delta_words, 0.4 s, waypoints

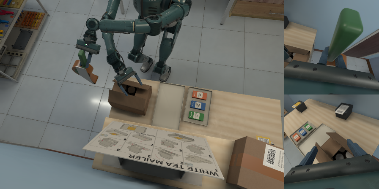R -121 1015 433, 47 64 -60, -79 1 -61, 96. L -364 844 505, -34 57 -75, -94 -18 29, 22. Base. Camera 1228, -6 93 36, 100 7 0

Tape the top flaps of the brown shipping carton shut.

R right 2 down 57 near 3 tipnear 2 cw 13 tipright 1 open 14 L right 17 down 35 near 10 tipaway 1 close 22 B500500500
